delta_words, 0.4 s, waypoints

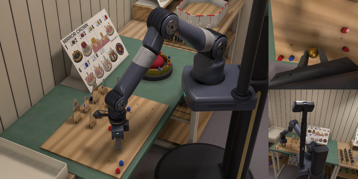R -71 1080 1119, 1 100 1, -4 -1 100, 34. Base. Camera 1119, 0 59 81, 100 1 0

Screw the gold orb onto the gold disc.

R right 2 up 23 away 8 tipaway 0 close 34 B500500500
